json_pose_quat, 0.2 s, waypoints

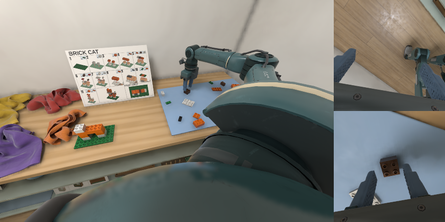R 432 -572 54, 0 0 -100, 1 -100 0, 46. L 336 469 225, 0 0 -100, 0 -100 0, 110. Base. Head -44 46. Camera 87 -56 463, 50 -48 -72, -69 -72 0
{"right": {"position": [0.432, -0.572, 0.054], "rotation": [0.001, 1.000, 0.006, -0.001], "gripper": 0.046}, "left": {"position": [0.336, 0.469, 0.225], "rotation": [0.000, -1.000, 0.000, 0.000], "gripper": 0.110}, "base": [0.000, 0.000, 0.000], "head": [-0.767, 0.806]}

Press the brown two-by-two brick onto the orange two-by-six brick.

{"right": {"position": [0.432, -0.572, 0.043]}, "head": [-0.765, 0.806]}
